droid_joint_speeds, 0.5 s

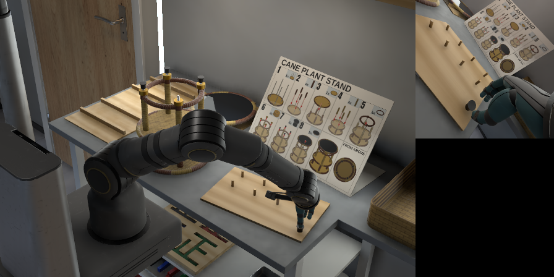R joints 77 51 39 98 13 25 -80, 453 -269 50, 0 0 -100, 97 26 0, 30, tips 13 18 104, 18 61 106, 4 61 105. Torso joints 584. Base. Camera -543 -833 1005, 62 57 -53, 68 -74 1

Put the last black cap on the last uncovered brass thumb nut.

[-0.01, 0.11, -0.01, 0.00, -0.02, -0.08, -0.05, 0.62, 0.000, 0.000, 0.000, 0.000, 0.000, 0.000, 0.000, 0.000, 0.000, 0.000, 0.000, 0.000, 0.000]
